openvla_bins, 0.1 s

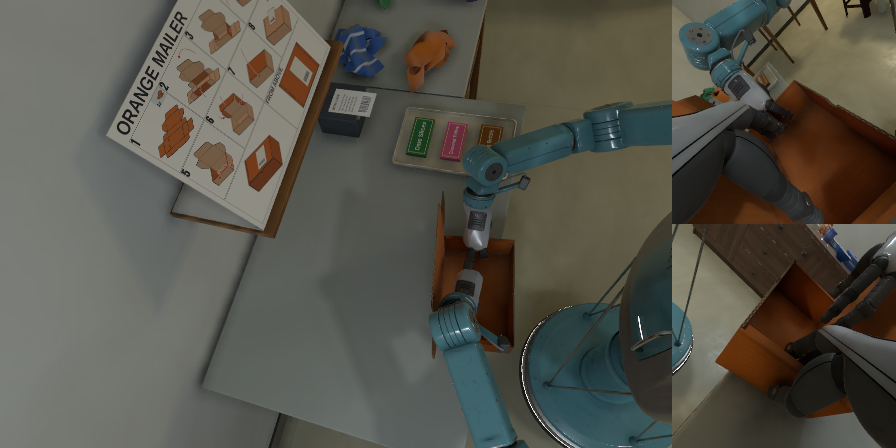R 324 52 1137, 19 38 91, -27 91 -32, 3, tips 17 38 122, 28 55 123, 6 58 123. L 272 157 1025, 18 40 90, -26 90 -35, 96, tips 15 12 123, 21 -105 124, 4 -109 125. Base. Camera 1906, -18 -41 -89

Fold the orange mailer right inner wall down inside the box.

119 126 131 128 128 130 0 128 128 128 128 128 128 128 128 128 117 133 126 128 128 128 255 128 128 128 128 128 128 128 128 128 128 128 128
